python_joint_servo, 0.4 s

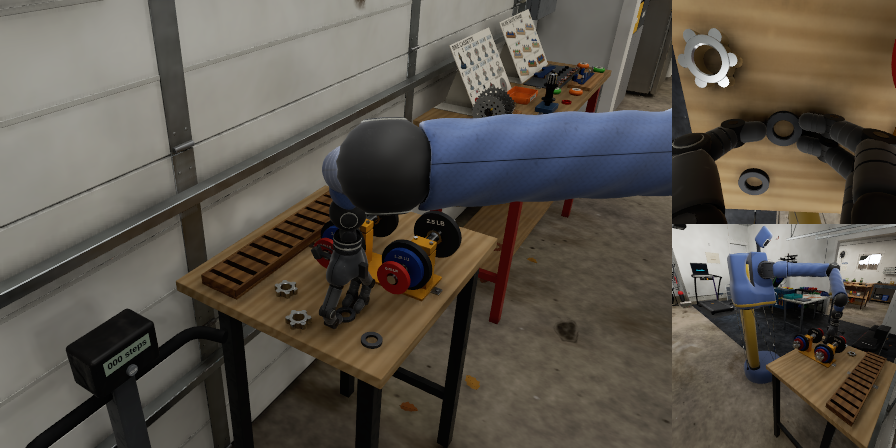R joints 92 23 114 103 65 -3 -54, 355 -823 4, 0 0 -100, -94 -33 0, 36, tips 0 -32 159, 15 27 160, -15 27 160. Torso joints 747. Base. Camera 985 -23 831, -52 -69 -50, -80 60 1
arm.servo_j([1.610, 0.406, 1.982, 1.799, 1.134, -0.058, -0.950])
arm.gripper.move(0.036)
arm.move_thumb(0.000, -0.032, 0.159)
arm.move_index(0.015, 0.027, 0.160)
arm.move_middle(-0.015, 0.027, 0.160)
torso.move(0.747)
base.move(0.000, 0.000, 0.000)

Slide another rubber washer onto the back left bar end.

arm.servo_j([1.611, 0.404, 1.982, 1.801, 1.134, -0.058, -0.950])
arm.gripper.move(0.021)
arm.move_thumb(0.000, -0.026, 0.156)
arm.move_index(0.015, 0.021, 0.159)
arm.move_middle(-0.015, 0.022, 0.159)
